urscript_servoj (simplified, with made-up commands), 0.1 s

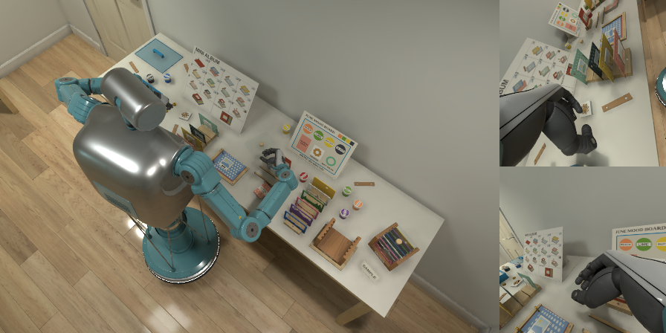R joints -15 45 15 98 104 -56 -4, 382 -332 988, 0 82 -57, 100 0 0, 11, tips 15 34 124, 21 60 126, 4 60 125. L joints 34 64 -56 117 57 -51 -8, 386 261 932, 2 18 -98, -59 80 14, 15, tips 17 -26 107, 17 -69 108, 6 -43 74. Torso joints 420. Base. Camera -405 -700 2438, 43 24 -87, 50 -86 1
right: servoj([-0.2561, 0.7833, 0.2596, 1.7179, 1.8191, -0.9774, -0.0733])
right: rq_move(225)
right: set_thumb([0.015, 0.034, 0.124])
right: set_index([0.021, 0.060, 0.126])
right: set_middle([0.004, 0.060, 0.125])
left: servoj([0.5897, 1.1224, -0.9844, 2.0376, 0.9870, -0.8947, -0.1314])
left: rq_move(214)
left: set_thumb([0.017, -0.026, 0.107])
left: set_index([0.017, -0.069, 0.108])
left: set_middle([0.006, -0.043, 0.074])
set_torso([0.420])
set_base([0.000, 0.000, 0.0000])

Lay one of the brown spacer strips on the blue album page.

left: servoj([0.4548, 0.9799, -0.7916, 1.9769, 1.0978, -0.9919, -0.4108])
